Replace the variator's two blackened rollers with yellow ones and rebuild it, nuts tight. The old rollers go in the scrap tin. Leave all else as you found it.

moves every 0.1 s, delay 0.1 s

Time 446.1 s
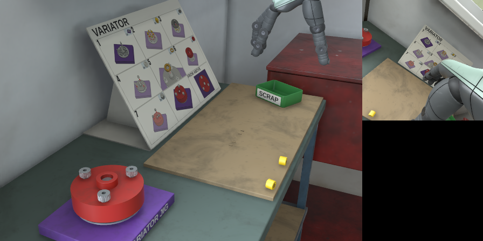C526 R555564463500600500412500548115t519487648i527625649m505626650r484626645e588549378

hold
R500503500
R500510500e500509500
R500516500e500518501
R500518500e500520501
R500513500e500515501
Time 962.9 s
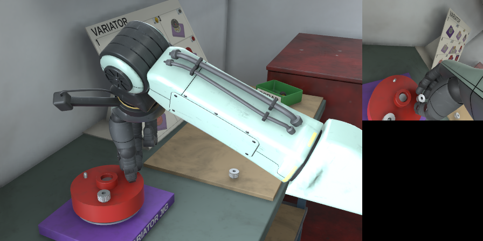C526 R479598408501600499482501598017t519539648i531574650m508576650r487549570e562563345

R501500500501465501500i500501500r500499504
R501500500500467501500t500498501i500502501m500501501r500499509
R501500501500467501500t500502501i500498500m500497500
R500500501500468501500t500503501i500496500m500495500
R500499501500469501500t500505500i500495500
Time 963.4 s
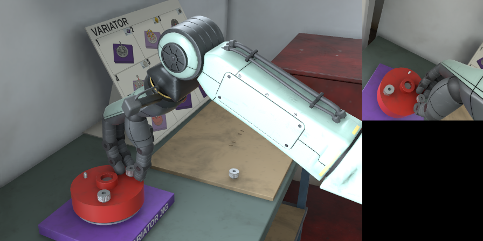C526 R479598408501600500425501567018t519538649i531575650m508576650r487548579e572566344

R500499501500474501500t500505500i500495500m500498500
R500500500499481501500t500501500i500495500m500501500
R500500500499490500500t500506498i499498499m500497499
R500500500500497500500t501513496i499496498m500493497r500500497
Rt501516495i498495498m500491497r500500496
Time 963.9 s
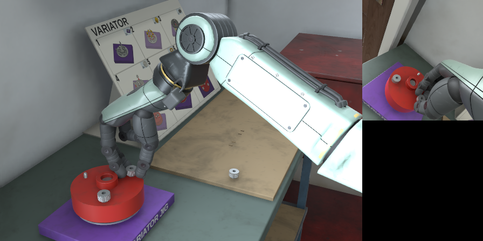C526 R479598408500600500407500536012t520541649i531570650m508573650r487548579e571565348

Rt501513496i499495498m500493497
Rt500513496i499495498m500493497r500500497
R500500501500507500500r500500497
R500500500500515500500r500500497
R500499500500523500500t500514495r500500497
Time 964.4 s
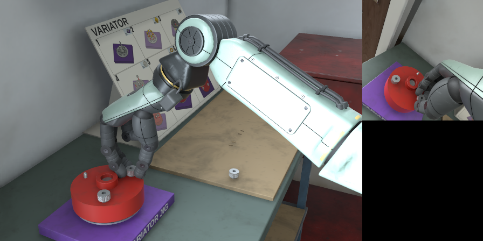C526 R479598408500600500410500543010t520542649i531570649m508572650r487549574e572565347

R500500500500529500500m500492497r500501497
R500500500500531500500t501516495i499494498m499491497r500501497
R500499500500532500500t501517494i499493498m499490496r500501497
R499500500500532500500t501518494i498492498
R499500500500533500500r500501498
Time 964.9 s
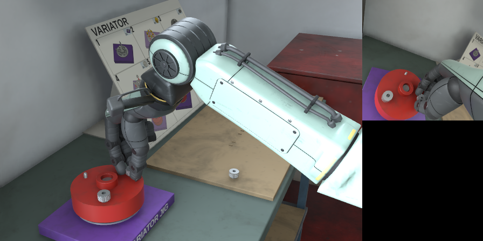C526 R479598408500600500447500585009t520542648i531570649m508572650r487550569e571566344

R500499500500535499500r500502499
R500500500500537499500
R500500500500539499500
R500499500500539499500t500515495i499493497m500491496
R500499500500532499500t500506498i500497499m500496499
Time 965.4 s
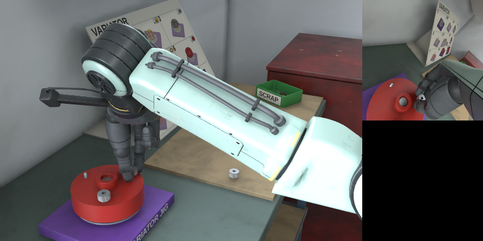C526 R478598408500600500515500599009t520543648i531570650m508572650r487552568e558562346

R500499500500520500500t500499500i500501500m500501500
R501499499500503500500
R501499499499488500500i499501500
R501500500499475500500t500499500i499501500m500501500
R501500500500465500500t500498500i499502500m500502500
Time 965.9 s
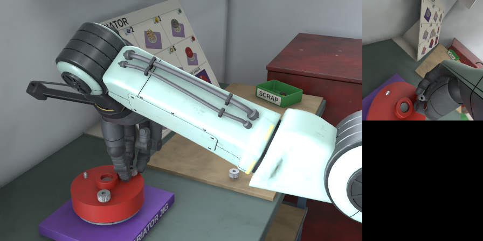C526 R478598408500600500526500597013t521541649i531572650m508574650r487552568e551560347

R501500500500461500500t500496500i500503500m500504500
R501500500500461500500i500503500
R501500500500462501500t500498500m500501500
R501500500500464502500m500499500r500499502
R501500500500466501500r500499503
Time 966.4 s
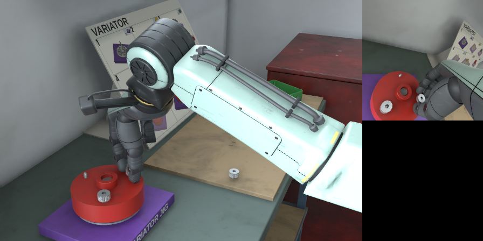C526 R479598408501600499457501590021t520537649i530576650m508577650r487552568e567565344

R500500500501467501500t499503500i501495500m501496500r500497512
R500500501500467501500t499504500i501494500m501494500
R500500501500468501500t499504500i500494500
R500500501500473501500t500504500i500499499m500500499
R501500500500481501500t500502499i499497499m500498499
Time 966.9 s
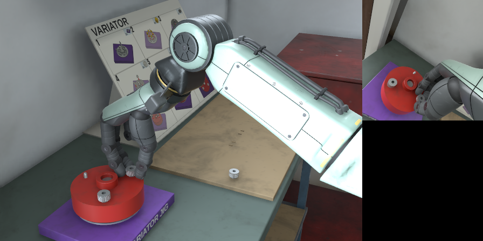C526 R479598408501600501413500549013t520540649i531571651m509572651r487548580e572566346

R500500499500495501500t501509497i499494498m499495498r500500498
R500500500499510500500t501515495i498490497m499491497r500500496
R500499499499522500500t500513496i499492497
R500499499500529500500t501514496i499492498r500500496
R500499499501531500500t502516495i498491497m500491496r500500497
